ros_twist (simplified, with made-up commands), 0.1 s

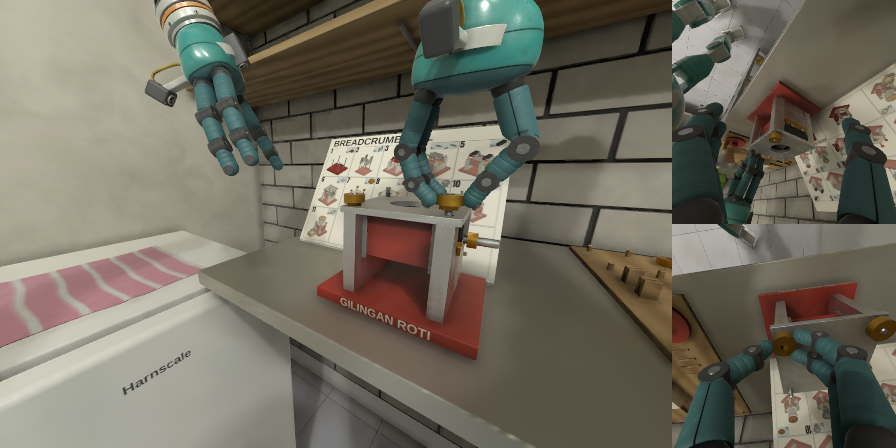R 369 -218 163, 10 -10 -99, 86 52 4, 18, tips 0 -19 145, 12 18 146, -12 14 146. L 515 -44 196, -14 -40 -91, 94 -34 0, 126, tips 0 75 146, 12 -74 146, -12 -74 147. Base. Head -20 14. Camera 196 -32 185, 91 -33 -24, -34 -94 0

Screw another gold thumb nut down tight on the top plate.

right_twist: {linear: {x: 0.001, y: 0.000, z: -0.008}, angular: {x: 0.00, y: 0.00, z: 0.00}}
right_gripper: {position: 0.003}
right_thumb: {thumb_x: 0.000, thumb_y: 0.000, thumb_z: 0.000}
right_index: {index_x: 0.000, index_y: 0.000, index_z: 0.000}
right_middle: {middle_x: 0.000, middle_y: 0.000, middle_z: 0.000}
left_twist: {linear: {x: 0.000, y: 0.000, z: 0.000}, angular: {x: 0.00, y: 0.00, z: 0.00}}
left_gripper: {position: 0.126}
left_thumb: {thumb_x: 0.000, thumb_y: 0.000, thumb_z: 0.000}
left_index: {index_x: 0.000, index_y: 0.000, index_z: 0.000}
left_middle: {middle_x: 0.000, middle_y: 0.000, middle_z: 0.000}
cmd_vel: {linear: {x: 0.000, y: 0.000}, angular: {z: 0.00}}
head: {pan: 0.00, tilt: 0.00}
